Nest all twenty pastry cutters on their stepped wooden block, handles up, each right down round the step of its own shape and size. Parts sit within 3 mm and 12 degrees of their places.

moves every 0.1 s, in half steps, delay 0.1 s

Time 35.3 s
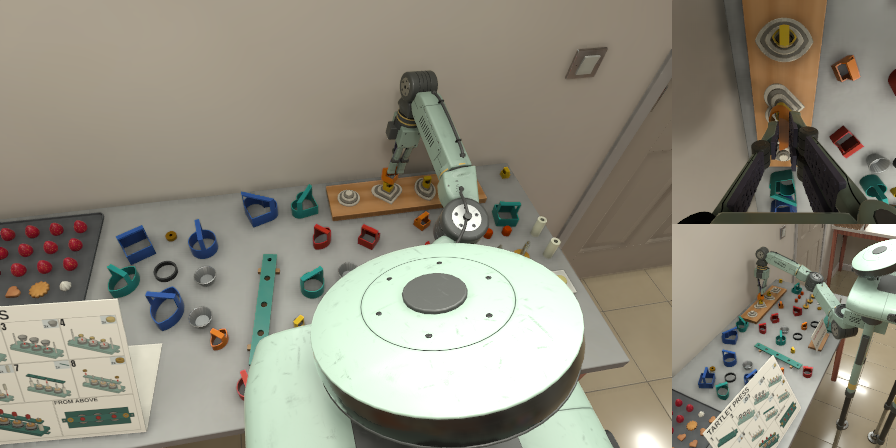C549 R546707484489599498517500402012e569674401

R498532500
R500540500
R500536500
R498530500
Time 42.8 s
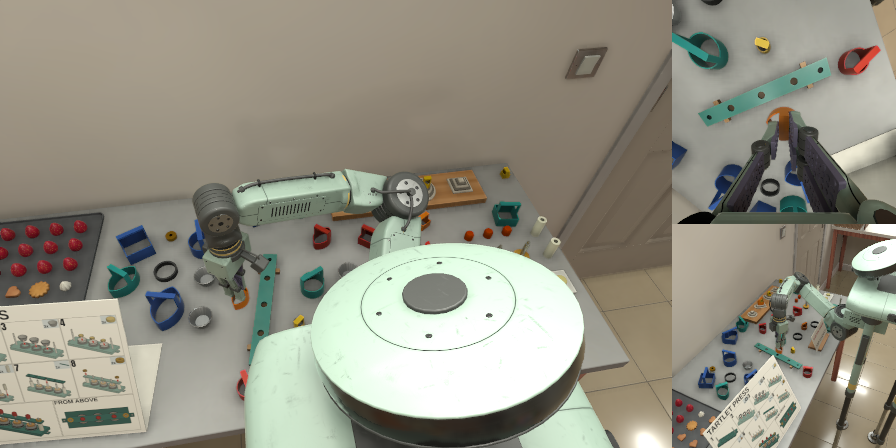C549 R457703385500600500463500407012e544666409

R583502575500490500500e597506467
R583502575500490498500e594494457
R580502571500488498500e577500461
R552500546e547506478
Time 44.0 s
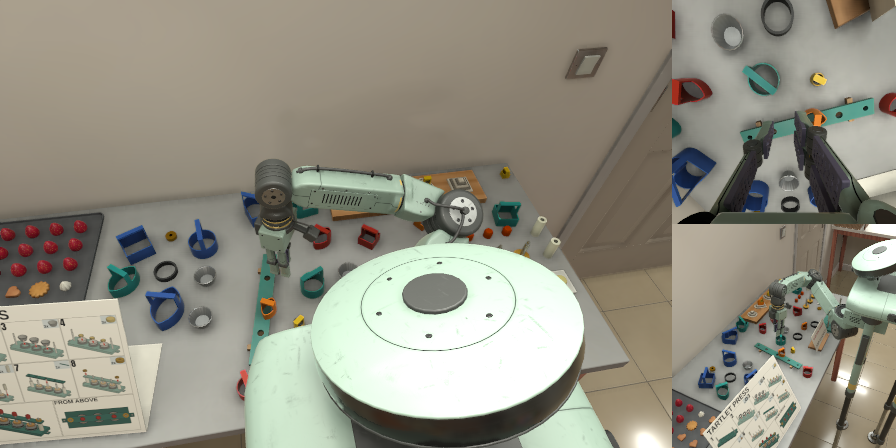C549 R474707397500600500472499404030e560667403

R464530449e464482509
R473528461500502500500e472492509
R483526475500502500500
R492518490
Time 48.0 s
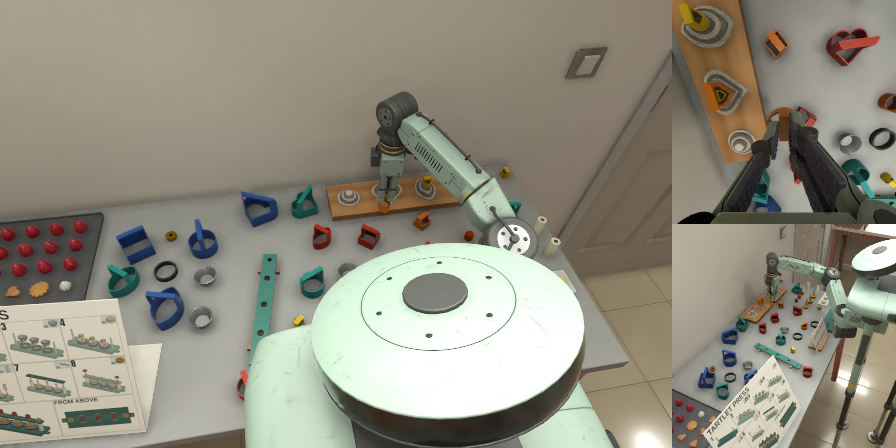C549 R541704459499600499503499400012e586669385

R579498581502490498500e473502529
R583500581502490498500e465500537
R581500581502490498500
R577500579502490498500
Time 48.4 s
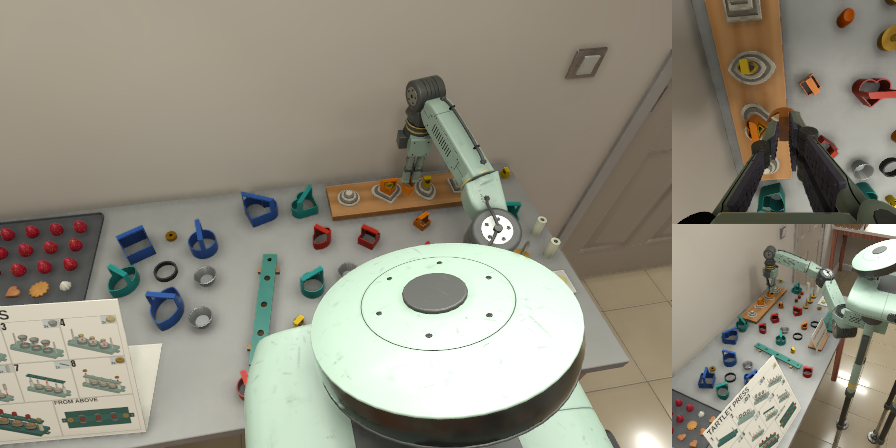C549 R559704476500600499511499401012e578669392

R566504570502490498500
R552510556502492498500
R533516537
R517516521502498498500
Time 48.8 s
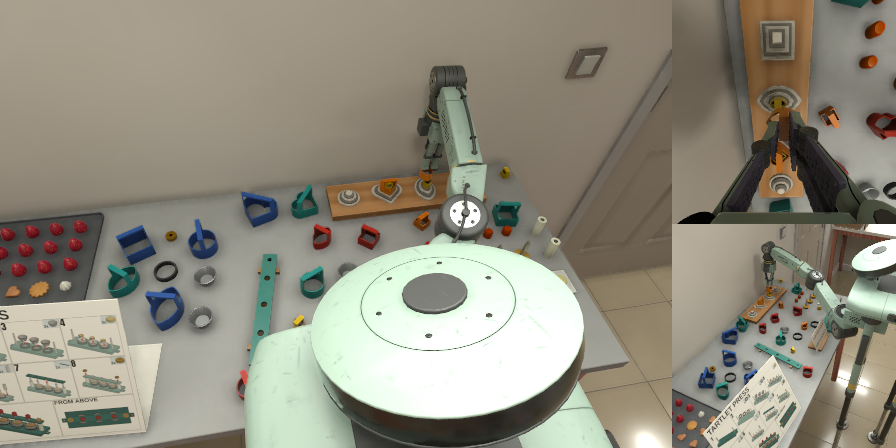C549 R570705487499600499516499401012e566671402

R506512510502498498500
hold
hold
hold
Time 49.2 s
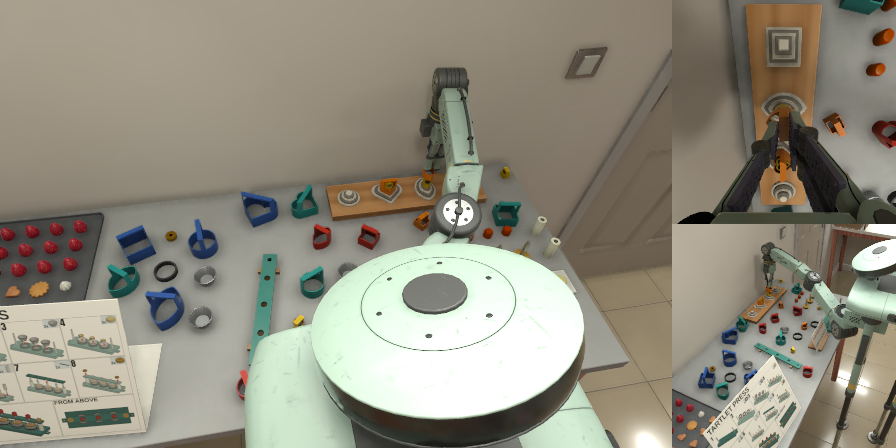C549 R571707489500600500517500401012e565671402

hold
hold
R500516502
R500532502
R500540500
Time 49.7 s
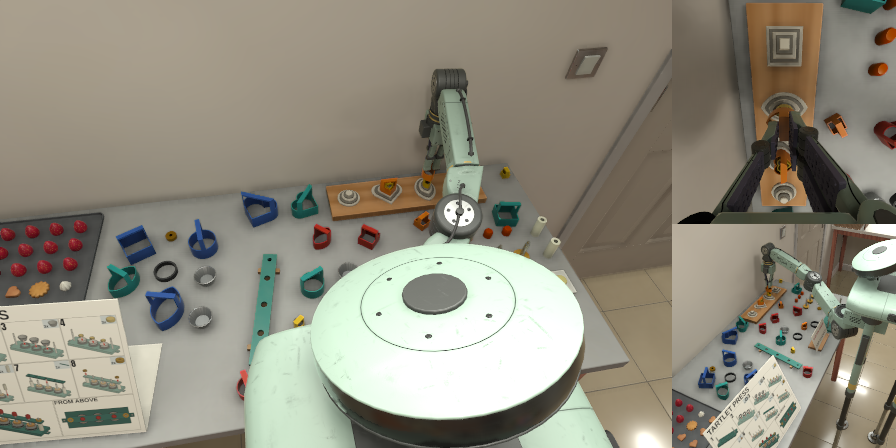C549 R571710489500600500517500401012e567673402

R500536500
R500530500
R500524500e510506494
R502516500
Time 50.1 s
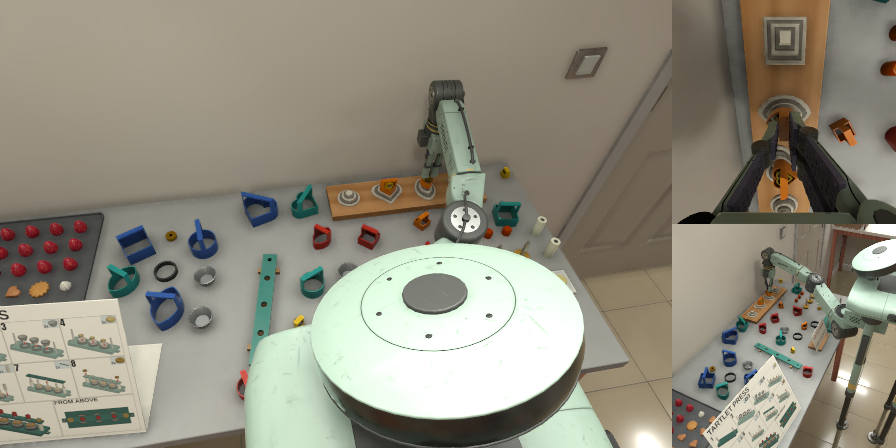C549 R571717489500600500517500401012e570676401

R500508500
R500506500
hold
hold
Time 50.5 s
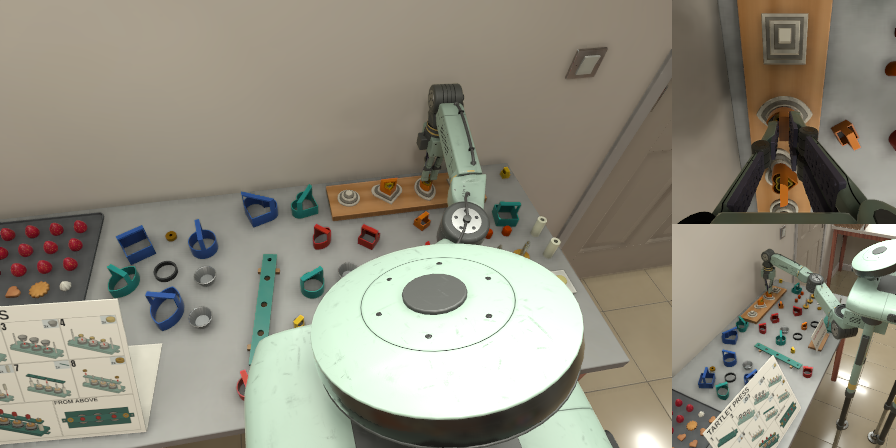C549 R571718489500600500517500401012e570677401

hold
R500500500500500500510
hold
hold
hold
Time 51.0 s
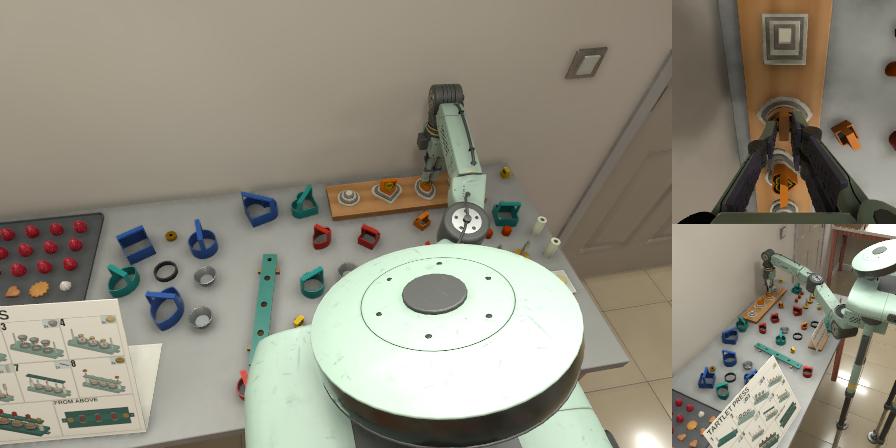C549 R571718489500600500517500401022e570677401

hold
hold
R500484498500500500508
R498470496500502500500
R496462486500510500500
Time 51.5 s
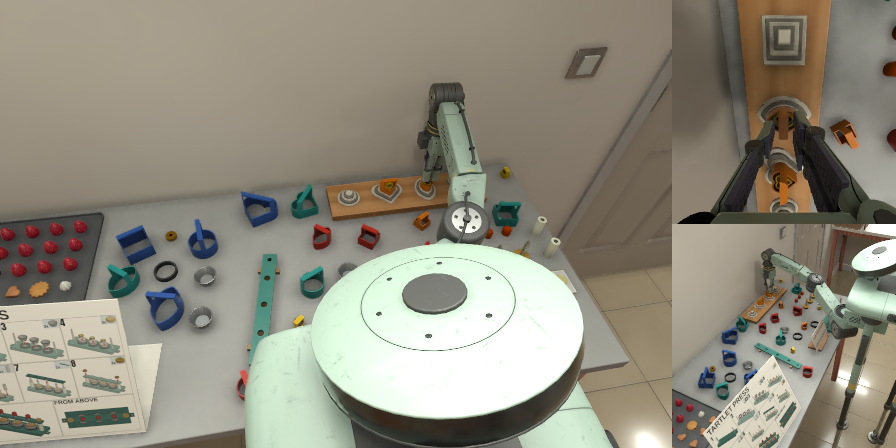C549 R571715488500600500516500401029e570675401

R497468476500520500500
R499474462500530500500
R498482452500536500500
R494490448500538500500e552488456
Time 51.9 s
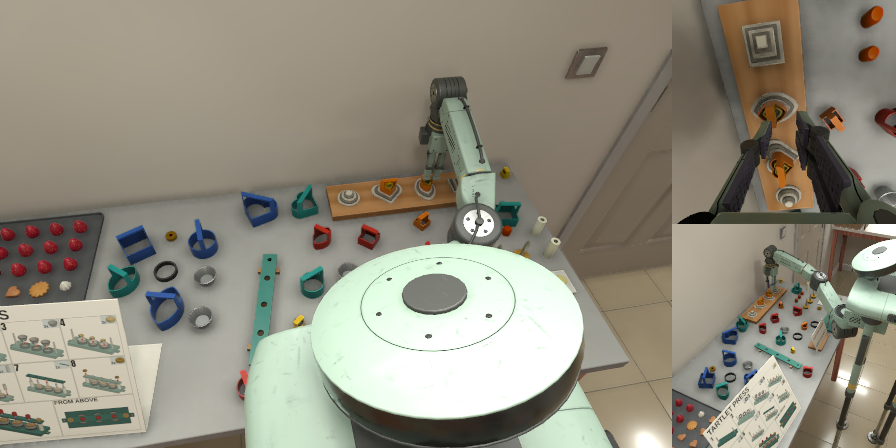C549 R571709481501600501497501400030e577673394

R494496446498538500500
R494500444498538502500
R496504446500538502500
R496506446500538502500
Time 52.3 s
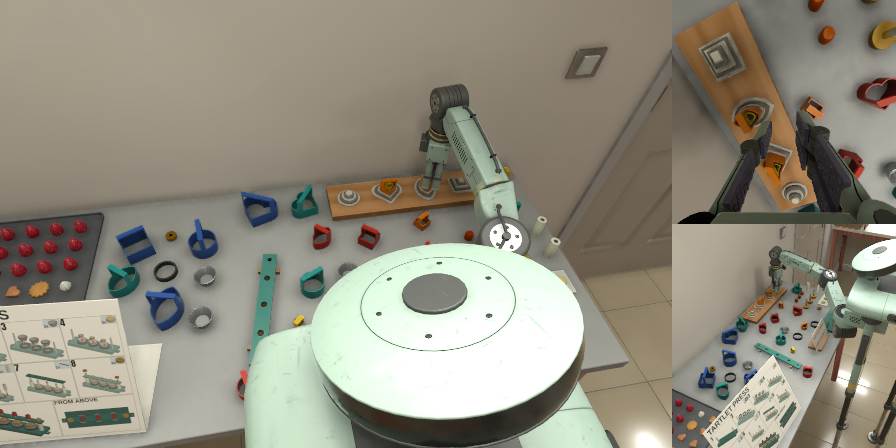C549 R569709470501600501470501405030e588672384

R494506446498538502500e533496457
R494506446498540502500
R496504446498538500500
R496504446500538502500
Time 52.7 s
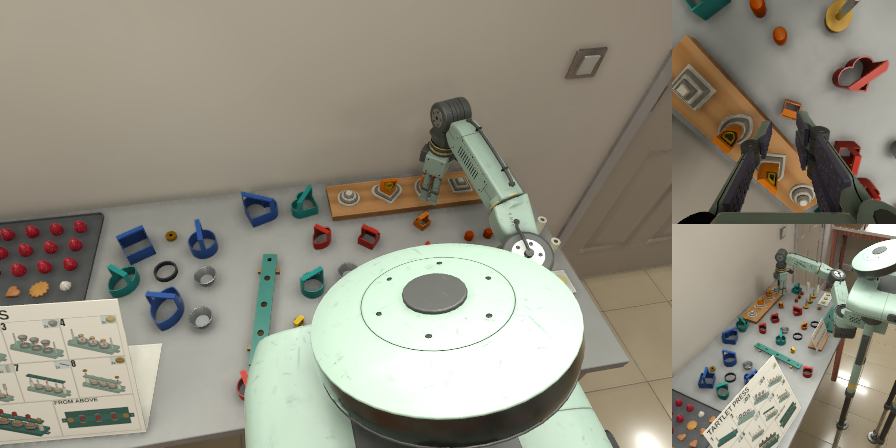C549 R569710459501600500445501417030e595672375

R494504446500538502500
R494506448498538502500e521492457
R494506448498538500500
R496504446498540500500
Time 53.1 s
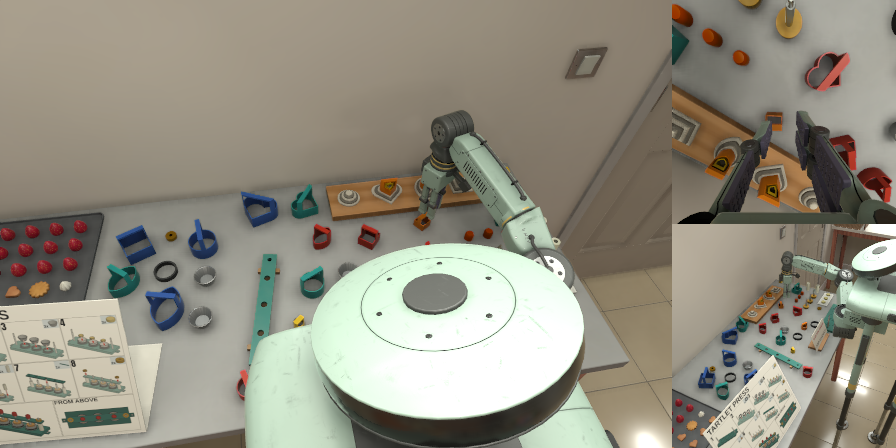C549 R567711447501600500424501435030e600670365

R496504446500538502500
R496506446500538502500
R496508446498538500500e516492453
R494508448498538500500e512486454
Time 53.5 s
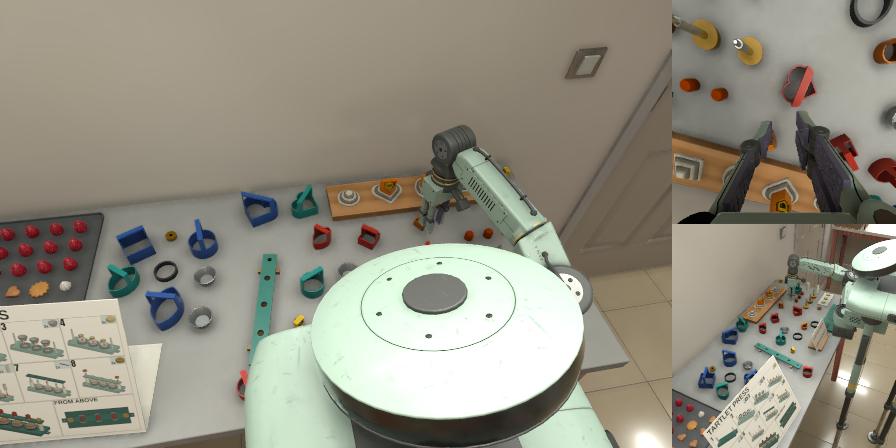C549 R566712436500600501409501459030e604670355

R496510452498536500500e512492456
R495514458500532502500e509496462
R497514468500524502500
R499514482500516500500
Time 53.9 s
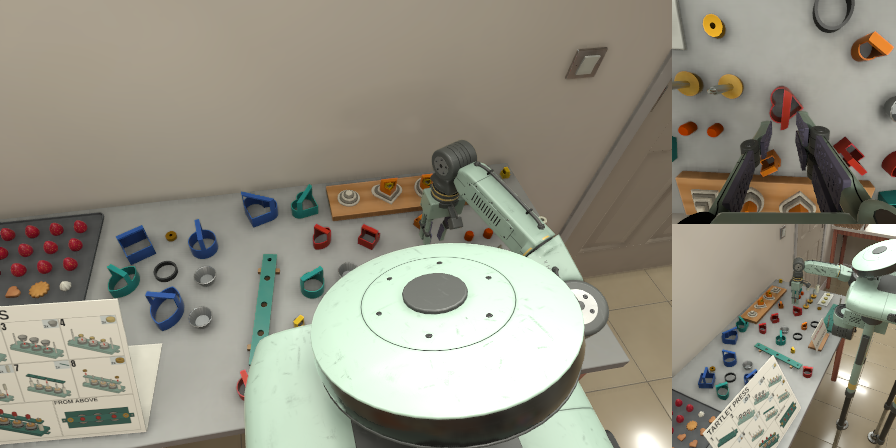C549 R566715427500600501402500481030e606668347

R498512492498510500500
R500508498498506500500
hold
hold
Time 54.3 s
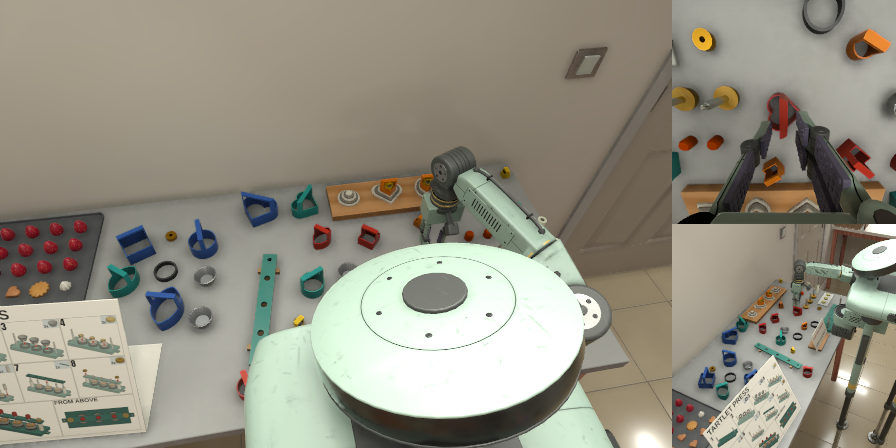C549 R566717426500600500401500486030e606669346

hold
R500512500500500500492
R500526500500502500500
R500532498
R500528500
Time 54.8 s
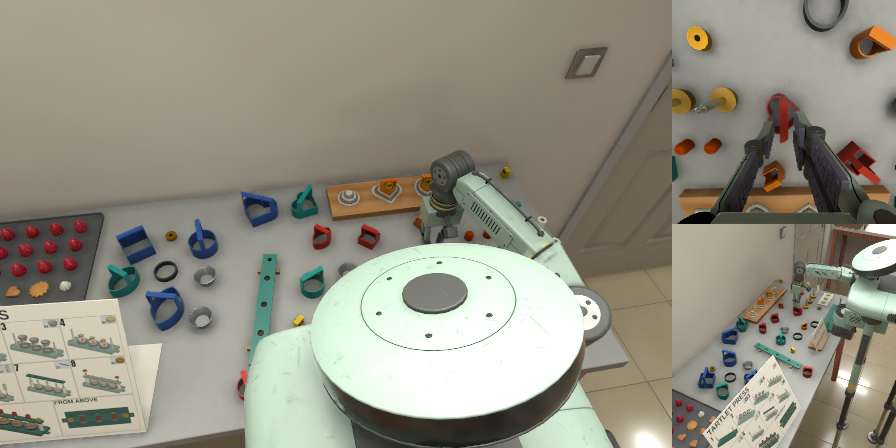C549 R566721426500600500401500487022e607671346

R500520500
R500514500500500500488
R500506500500498500500e500498496
R500502500500496500500
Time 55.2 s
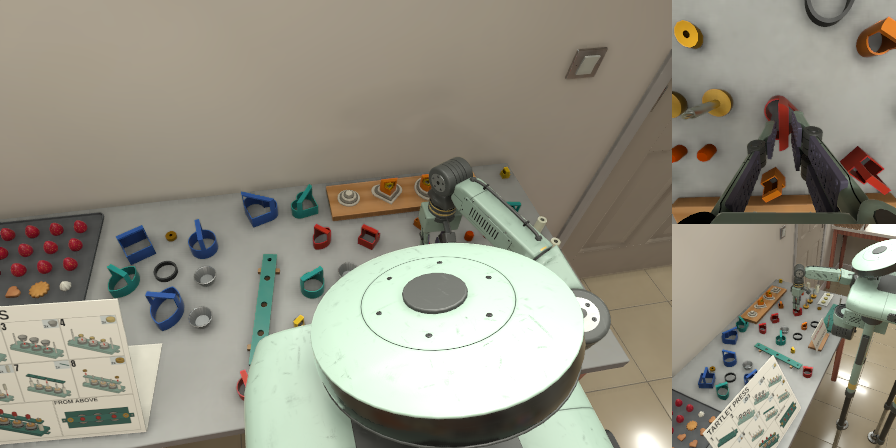C549 R566724426500600500401500486012e608672346

hold
hold
R500484500
R500466500
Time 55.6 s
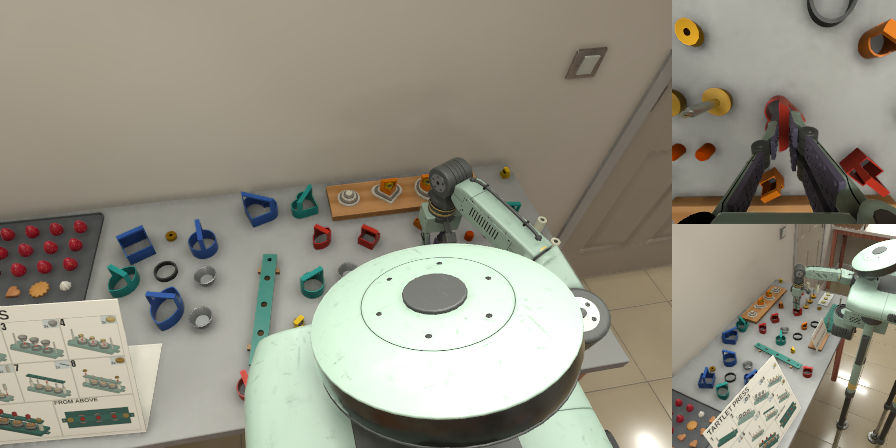C549 R566723426500600500401500485012e607672346

R498442504500498500500
R498430508500494500500e488468508
R496430514500480500500e485470516
R491438520500468500500e485478526
